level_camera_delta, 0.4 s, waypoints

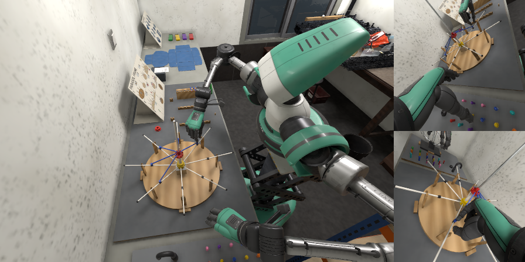R -7 695 608, 4 99 -11, -46 -8 -88, 6, tips 15 32 125, 16 61 125, 7 44 74, -10 40 66, -21 39 60. L 91 650 181, 0 100 -1, 68 -1 -73, 96, tips 15 12 123, 21 -106 124, 4 -106 125, -12 -107 122, -28 -104 102. Base. Camera 826, -1 73 69, 100 2 0

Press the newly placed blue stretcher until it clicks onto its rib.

R501516501500500500499t500500500i500500500m500500499r500500500l500500500 L500500500 B500500500
